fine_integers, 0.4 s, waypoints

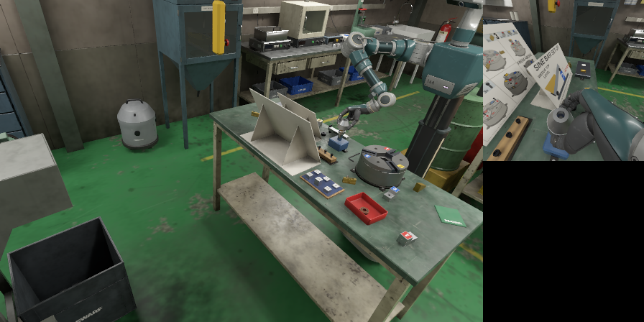R 465 -158 956, 53 2 -85, 3 -100 0, 48, tips 16 14 124, 24 77 126, 7 77 125, -10 43 56, -22 42 51. Base. Camera 1585 724 1618, -42 -70 -58, -88 47 6
46516,-15833,95571,-30132,-504,-8580,4790,1635,1396,12447,2381,7696,12560,651,7676,12534,-994,4280,5569,-2207,4202,5096,0,0,0

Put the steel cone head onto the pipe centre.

46577,-15780,94114,-30247,165,-8591,3313,1897,4498,11737,2251,6237,12314,613,6122,12106,-1001,4295,5534,-2172,4209,5112,0,2,2
